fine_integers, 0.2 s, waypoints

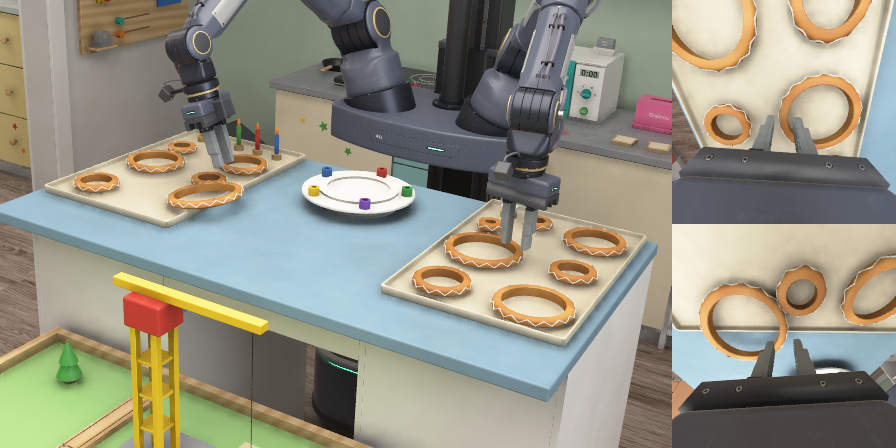R 584 -206 77, -4 32 -95, -99 -11 0, 27. L 558 386 53, 0 0 -100, -18 -98 0, 27. Base. Camera 2039 865 704, -80 -45 -39, -50 86 5
58358,-20602,7692,-21630,19303,3620,2663,55790,38551,5346,31280,-2805,22,2693,0,0,0

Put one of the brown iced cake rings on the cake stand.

58240,-20659,7514,-21003,19738,3574,2663,55796,38561,5337,31283,-2806,22,2693,-19,-25,-1
